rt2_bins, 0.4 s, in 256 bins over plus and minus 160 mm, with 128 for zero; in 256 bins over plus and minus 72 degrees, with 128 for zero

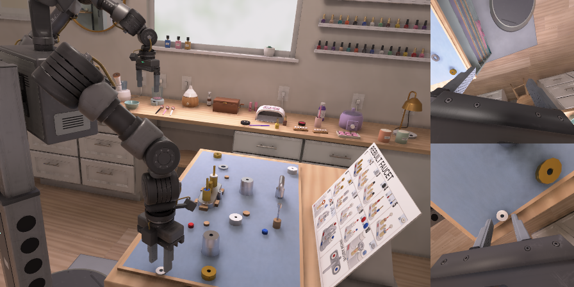R 2 -689 41, 1 0 -100, 10 -99 0, 40. L 456 -20 299, 0 0 -100, 0 100 0, 110. Base. Camera -414 -1221 619, 69 62 -36, 69 -72 6

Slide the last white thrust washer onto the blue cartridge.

0 128 128 116 127 129 128 162 128 128 128 128 128 128 0 128 128 128
